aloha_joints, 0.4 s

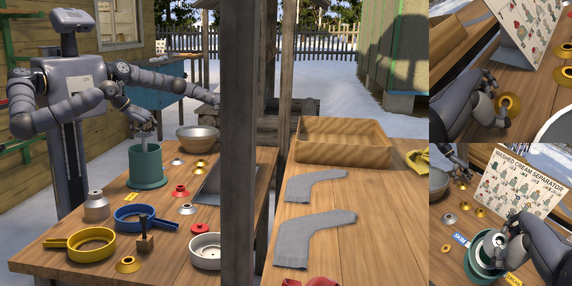R joints 68 23 -63 104 68 -71 35, 492 59 213, -21 22 -95, 73 68 0, 19, tips 18 23 107, 18 69 108, 6 45 63, -10 42 56, -22 42 50. L joints 36 71 -46 61 117 -52 -36, 523 542 45, -6 -30 -95, -99 17 1, 27, tips 16 -17 106, 17 -76 107, 6 -44 75, -10 -40 66, -21 -39 60. Torso joints 639. Base. Camera 1705 -782 614, -67 68 -29, 72 70 -1
[0.623, 1.240, -0.799, 1.060, 2.048, -0.912, -0.636, 0.28, 0.016, -0.017, 0.106, 0.017, -0.076, 0.107, 0.006, -0.044, 0.075, -0.010, -0.040, 0.066, -0.021, -0.039, 0.060, 1.179, 0.406, -1.105, 1.809, 1.190, -1.231, 0.615, 0.20, 0.018, 0.023, 0.107, 0.018, 0.069, 0.108, 0.006, 0.045, 0.063, -0.010, 0.042, 0.056, -0.022, 0.042, 0.050, 0.639, 0.000, 0.000, 0.000]

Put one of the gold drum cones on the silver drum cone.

[0.592, 1.201, -0.787, 1.016, 2.065, -0.889, -0.690, 0.28, 0.016, -0.018, 0.106, 0.017, -0.076, 0.107, 0.006, -0.044, 0.075, -0.010, -0.041, 0.066, -0.022, -0.039, 0.060, 1.150, 0.414, -1.121, 1.817, 1.157, -1.206, 0.609, 0.04, 0.018, 0.031, 0.104, 0.019, 0.059, 0.104, 0.006, 0.045, 0.063, -0.011, 0.042, 0.056, -0.022, 0.041, 0.051, 0.639, 0.000, 0.000, 0.000]
